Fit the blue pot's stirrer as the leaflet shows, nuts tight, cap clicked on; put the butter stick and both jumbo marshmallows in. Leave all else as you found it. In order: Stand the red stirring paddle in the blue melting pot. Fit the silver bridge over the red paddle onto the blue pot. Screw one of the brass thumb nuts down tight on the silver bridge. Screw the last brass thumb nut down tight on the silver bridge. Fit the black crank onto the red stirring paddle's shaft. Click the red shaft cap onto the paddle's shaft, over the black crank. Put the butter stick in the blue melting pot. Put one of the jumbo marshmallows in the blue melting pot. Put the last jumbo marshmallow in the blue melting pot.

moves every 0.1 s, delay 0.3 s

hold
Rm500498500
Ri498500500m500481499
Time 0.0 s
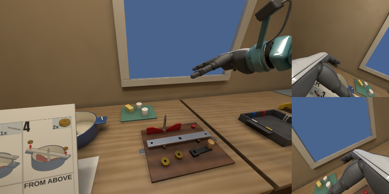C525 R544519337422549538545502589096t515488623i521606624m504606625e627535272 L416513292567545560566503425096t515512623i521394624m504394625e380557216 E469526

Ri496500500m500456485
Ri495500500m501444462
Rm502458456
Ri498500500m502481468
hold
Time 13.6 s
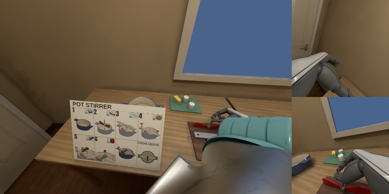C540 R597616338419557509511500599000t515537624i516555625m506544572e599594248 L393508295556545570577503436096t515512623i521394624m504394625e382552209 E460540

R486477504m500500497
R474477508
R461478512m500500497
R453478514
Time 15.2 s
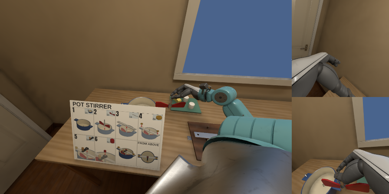C540 R533588357419557508510500599000t515537624i517556625m506545563e601595272 L393508295556545570577503436096t515512623i521394624m504394625e382552209 E460540

R446506516500500500500
R449508516
R452512515500499500500
R464516511t503509497
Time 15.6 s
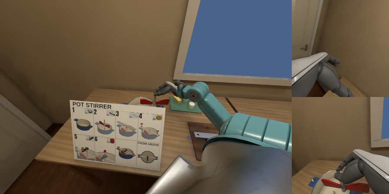C540 R510590364419557508510500600000t515537624i517556625m506545563e592598291 L393508295556545570577503436096t515512623i521394624m504394625e382552209 E460540

R481519506
R494516502
R499509500
hold
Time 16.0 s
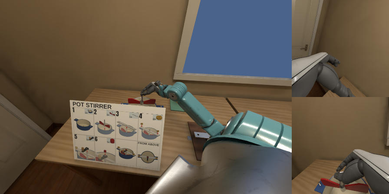C540 R495595369419558507509500600000t516537624i517556625m506545563e582602298 L393509295556545570577503436096t515512623i521394624m504394625e382552209 E460540

hold
hold
R501500500500502500500
R502500500500504500500
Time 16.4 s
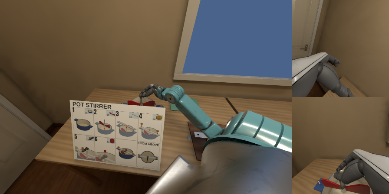C540 R495598369418557507509500600000t516538624i517556625m506545563e581603297 L393508295556545570577503436096t515512623i521394624m504394625e382552209 E460540

R502501499500505500500
R502502499500505500500
R501508499
R500514500
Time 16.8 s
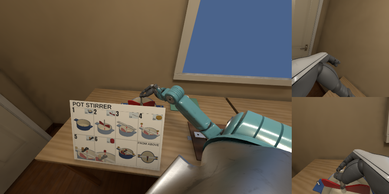C540 R495598369419557511514500599000t516538624i517556625m506545563e580604296 L393508295556545570577503436096t515512623i521394624m504394625e382552209 E460540

R500521500
R500524500
R500522500
R500517500
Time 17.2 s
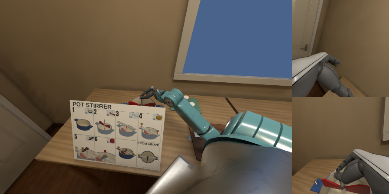C540 R495603369419557513516500599000t516538624i517556625m506545563e579606292 L393508295556545570577503436096t515512623i521394624m504394625e382552209 E460540

R500510500
hold
R501500500
hold
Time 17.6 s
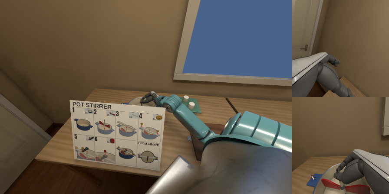C540 R495611369419557513516500599000t517538624i517556625m506545563e579608289 L393508295556545570577503436096t515512623i521394624m504394625e382552209 E460540

R500500500
R500500500501500499500
R500501500
R500502500501500499500
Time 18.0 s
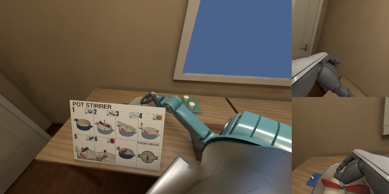C540 R496611369419557513516500599000t517538624i517556625m506545563e579608289 L393508295556545570577503436096t515512623i521394624m504394625e382552209 E460540

R500504500
R500505500
R500506500
R500506500
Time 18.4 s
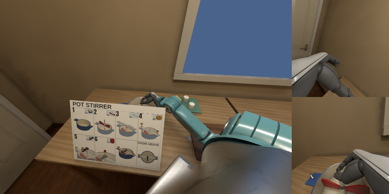C540 R496612369420558514516499599000t517538624i517556625m506545563e579608288 L393508295556545570577503436096t515512623i521394624m504394625e382552209 E460540

R500506500
R500506500t501508497i501490496
R500506500
R500506499
